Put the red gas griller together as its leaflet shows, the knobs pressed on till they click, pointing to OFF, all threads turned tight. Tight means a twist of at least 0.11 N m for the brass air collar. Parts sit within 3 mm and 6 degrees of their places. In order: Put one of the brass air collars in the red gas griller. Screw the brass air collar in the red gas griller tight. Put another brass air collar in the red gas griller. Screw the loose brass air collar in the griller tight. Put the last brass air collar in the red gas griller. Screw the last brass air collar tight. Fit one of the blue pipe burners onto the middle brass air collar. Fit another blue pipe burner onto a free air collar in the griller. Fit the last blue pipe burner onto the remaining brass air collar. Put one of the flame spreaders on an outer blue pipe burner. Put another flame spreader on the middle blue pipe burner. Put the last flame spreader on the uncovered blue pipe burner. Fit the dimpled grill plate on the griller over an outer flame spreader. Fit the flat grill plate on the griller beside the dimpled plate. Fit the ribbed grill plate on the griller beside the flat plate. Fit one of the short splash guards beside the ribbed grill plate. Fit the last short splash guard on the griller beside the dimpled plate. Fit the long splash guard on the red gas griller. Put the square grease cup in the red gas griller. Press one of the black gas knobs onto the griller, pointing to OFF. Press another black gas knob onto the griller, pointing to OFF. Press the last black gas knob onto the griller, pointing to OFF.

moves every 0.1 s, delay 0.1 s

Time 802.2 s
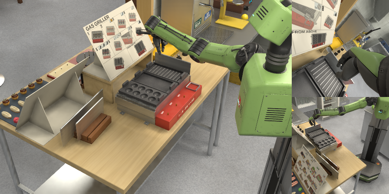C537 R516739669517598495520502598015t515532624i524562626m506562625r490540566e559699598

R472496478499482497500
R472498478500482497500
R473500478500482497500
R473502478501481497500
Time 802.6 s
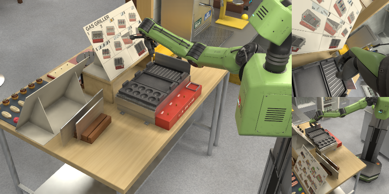C537 R504738660523597499493502600015t515532624i524562626m506562625r490540566e556703595

R473503478502481498500
R473504478502482499500
R474506479502482498500
R474508478502482498500
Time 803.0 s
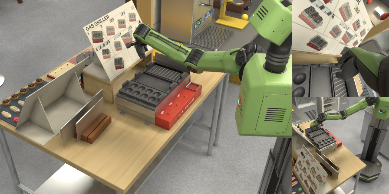C537 R493740651525597508467501594015t515532624i524562626m506562625r490540566e554708591

R474512478502482499500
R474516478502482499500
R477524481501484499500
R481527485500487500500
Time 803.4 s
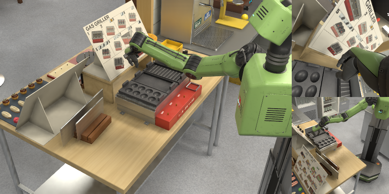C537 R484744643524596517445499584015t515532624i524562626m506562625r490540566e553713586

R489520491500493500500
hold
hold
hold
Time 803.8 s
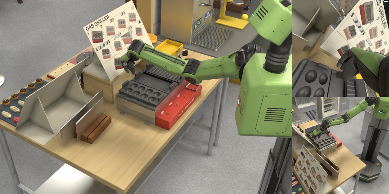C537 R479752639522595520436499577015t515532624i524562626m506562625r490540566e552717583

R499500499500500500500
B500500501
B500500509
B500500524
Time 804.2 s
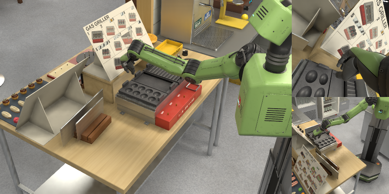C537 R478752639522596520436499577015t515532624i524562626m506562625r490540566e552717583

R499499499 B500500542
B500500556
B500500566
R500500498 B500500569
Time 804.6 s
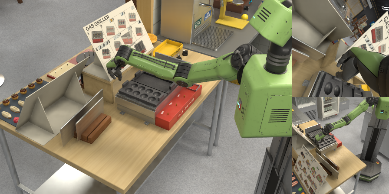C537 R459752621519596522426499568015t515532624i524562626m506562625r490540566e541716576

R500500499500500500500 B500500568
B500500562
B500500552
B500500536
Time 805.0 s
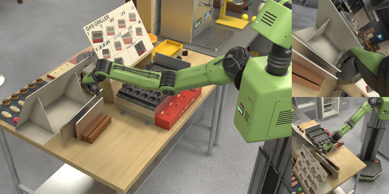C537 R436752589515596525415499552015t515532624i524562626m506562625r490540566e524716561

R501500501 B500500519
R501500503
R501500503
hold
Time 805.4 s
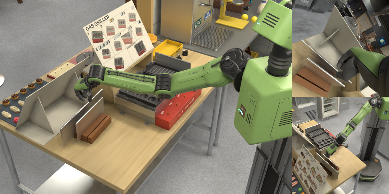C537 R431752581514596526412499548015t515532624i524562626m506562625r490540566e519717555

hold
hold
R502517501500499500500
R504533503501498500500
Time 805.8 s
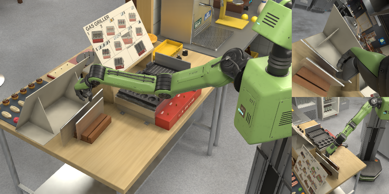C537 R431752581513596526412499548015t515532624i524562626m506562625r490540566e519716555

R505539503500498500500
R502534502499498501500
R501529500
R501523500499499500500t500504500i499495500m501496500
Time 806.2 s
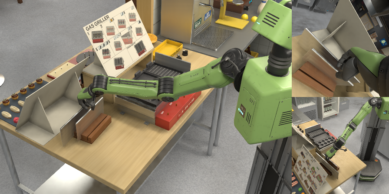C537 R432768582512596526411499545015t515532624i524562626m506562625r490540566e522720555

R500514500t500505500i499494500m501495500
R498506500499500501500t500505500i500494500m500495500
R499502500t500504500i500494500m500495500
R500500500500500500500t500504500i500494500m500495500
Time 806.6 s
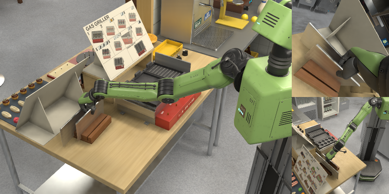C537 R432773582512596525411499545006t515536624i524557626m507557625r490540566e522721553

Rt500504500m500495500
Rt500503499i499496499m500498499
R500500500t501512495i498493497m499495497r500500498
Rt502521491i497490495m499492495r500500497
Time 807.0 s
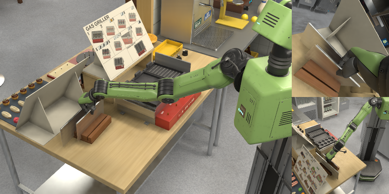C537 R432773582512596525411499545000t515538625i524553626m507553626r490540566e522721553

Rt502523490i497489495m499491495
Ri497488495m499491495r500500497
Rr500500497
hold
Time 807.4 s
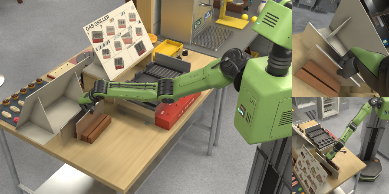C537 R432773582512596525411500545000t515540624i523552626m506553625r490540562e522721553

Rr500501497
R500495500e500496500
R500488500e500489500
R500480500r500501498e500482500
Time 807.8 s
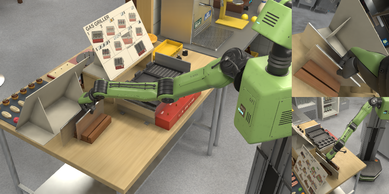C537 R432772583512596525411500545000t515540624i523552626m506552625r490541558e522721553

R501474499e500479501
R501470499e500478501
R501472499r500501499e500477501
R500474500e500477500
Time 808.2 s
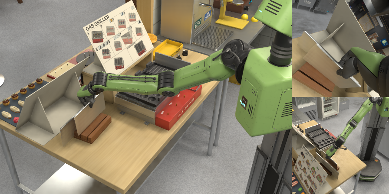C537 R432762582512596526411499545000t515540624i523552626m506553625r490542557e522712554

R500477500e500477500
R500477500e500477500
R501476499e500477500
R501476499e500478500
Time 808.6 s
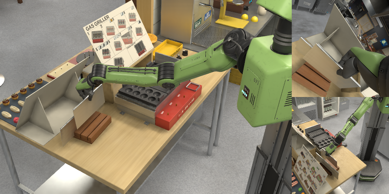C537 R432753583512596525411499545000t515540624i523552626m506553625r490543556e522702554

R500476499e500478500
R500479500e500479500
R500484500e500480499
Re500489499
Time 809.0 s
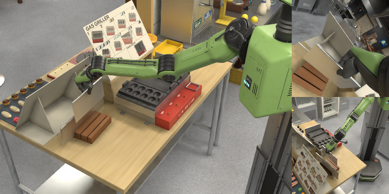C537 R432743583512596525411499545000t515540624i523552626m506553625r490543556e522693554

hold
hold
hold
hold
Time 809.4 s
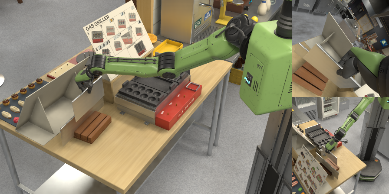C537 R432743583512596525411500545000t515540624i523552626m506553625r490543556e522690553

R508493503498507499500
R516490507497515497500
R520491510496518497500
R520494510496519497500
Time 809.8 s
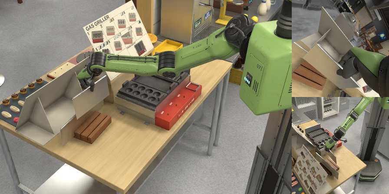C537 R436740584518596520418503556000t515540624i523553626m506553625r490543556e522690555

R520496510496519496500
R519496510497519496500
R520497510498519497500
R521497509498519497500
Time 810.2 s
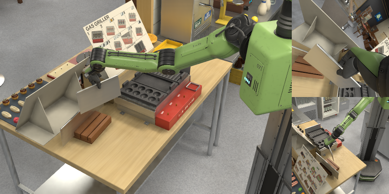C537 R445739588526596509437510577000t515540624i523553626m506553625r490543556e522688557

R521498509499519497500t502521491
R520498510499519498500
R521499510500520498500
R521499509500520498500
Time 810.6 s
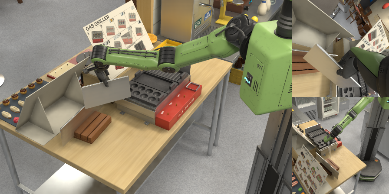C537 R453739592530595499461513591000t515540624i523553626m506553625r490543556e522687559

R522499509501519498500
R521499509502519498500
R522499510503519498500
R522499510503519498500
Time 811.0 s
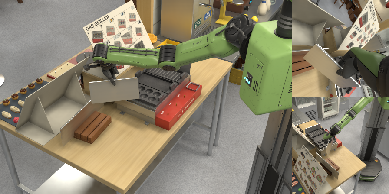C537 R462739596532595492489512599000t515540624i523553626m506553625r490543556e523686560

R522500509504518498500
R521500508505518499500
R522501508506519499500
R522501509506519499500
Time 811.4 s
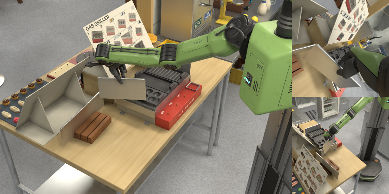C537 R469740599531595490513506599000t515540624i523552626m506553625r490543556e524686562

R522502509506518498500
R522503509507518498500
R522506508508517499500
R521509507508516499500
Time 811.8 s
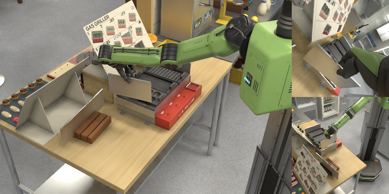C537 R479742604530595491542495591000t515540624i523552626m506553625r490543556e525686564

R513506504505510500500t501520492
hold
hold
hold
